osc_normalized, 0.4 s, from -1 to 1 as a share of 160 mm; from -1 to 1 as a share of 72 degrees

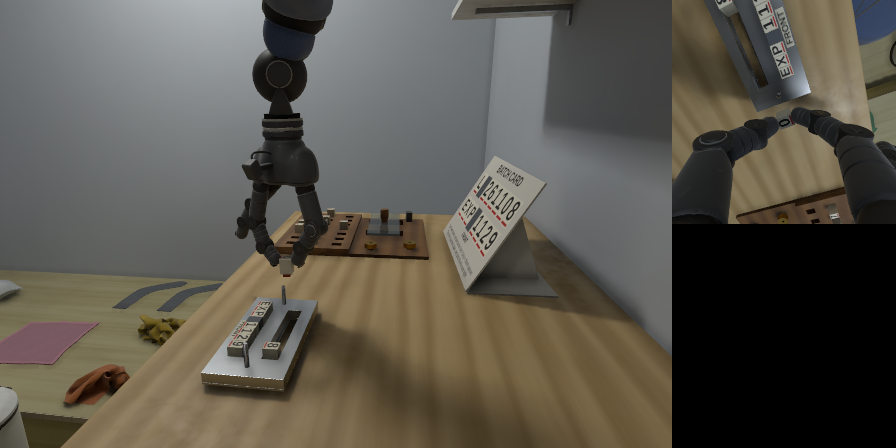R 315 -652 897, 0 0 -100, 38 93 0, 63, tips 0 -18 177, 15 17 178, -15 118 160. Base. Camera -299 -848 1122, 94 18 -27, 19 -98 -1

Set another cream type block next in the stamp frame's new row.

[-0.590, -0.115, 0.004, 0.002, -0.006, -0.009, 0.37, 0.000, 0.000, 0.000, 0.000, 0.000, 0.000, 0.000, 0.000, 0.000, 0.000, 0.000, 0.000]
